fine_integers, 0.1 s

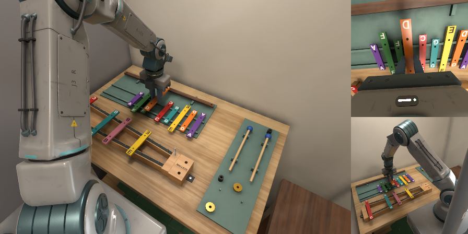R 548 178 884, -1 0 -100, 4 -100 0, 20. Camera 67 -213 1436, 58 36 -73, 53 -85 1
54764,17771,88445,-31382,-565,202,2017

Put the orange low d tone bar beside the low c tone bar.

51331,21039,90133,-31469,-425,243,1318
